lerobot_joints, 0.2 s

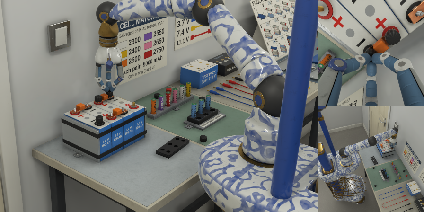R joints 23 57 52 64 -44 76 8, 648 18 155, 1 -1 -100, 96 27 1, 4, tips 0 -10 146, 8 5 146, -9 6 146. Torso joints 580. Base. Camera -502 1179 853, 57 -70 -43, -77 -63 2
{"j1.pos": 23.0, "j2.pos": 57.3, "j3.pos": 52.4, "j4.pos": 64.2, "j5.pos": -43.7, "j6.pos": 76.5, "j7.pos": 8.4, "grip.pos": 3, "thumb_x.pos": 0.0, "thumb_y.pos": -9.6, "thumb_z.pos": 146.3, "index_x.pos": 8.5, "index_y.pos": 5.3, "index_z.pos": 146.3, "middle_x.pos": -8.8, "middle_y.pos": 6.3, "middle_z.pos": 146.5, "t1.pos": 580.1, "forward.pos": 0.0, "left.pos": 0.0, "turn_left.pos": 0.0}

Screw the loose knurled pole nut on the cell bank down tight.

{"j1.pos": 20.7, "j2.pos": 55.9, "j3.pos": 46.7, "j4.pos": 64.0, "j5.pos": -38.9, "j6.pos": 74.8, "j7.pos": 32.4, "grip.pos": 5, "thumb_x.pos": 0.0, "thumb_y.pos": -11.5, "thumb_z.pos": 147.2, "index_x.pos": 10.9, "index_y.pos": 5.2, "index_z.pos": 147.3, "middle_x.pos": -10.0, "middle_y.pos": 4.7, "middle_z.pos": 147.1, "t1.pos": 579.6, "forward.pos": 0.1, "left.pos": 0.0, "turn_left.pos": 0.0}
